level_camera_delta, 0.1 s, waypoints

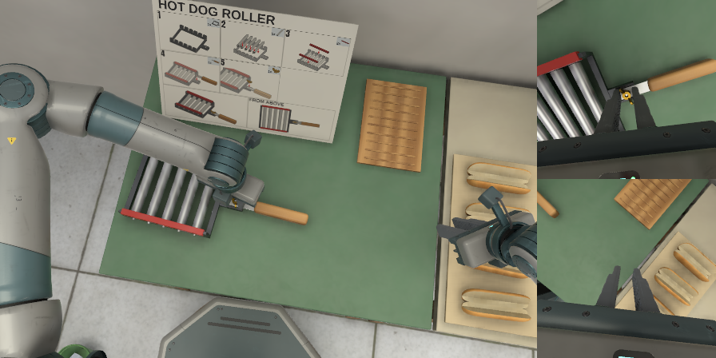R 353 911 181, -13 94 32, 92 0 39, 24. L -81 1030 270, 0 100 0, 90 0 -43, 22. Base. Camera 1911, -1 96 30, 100 1 0

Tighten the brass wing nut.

R500501500500500500500 L500500501500546500487 B499500500
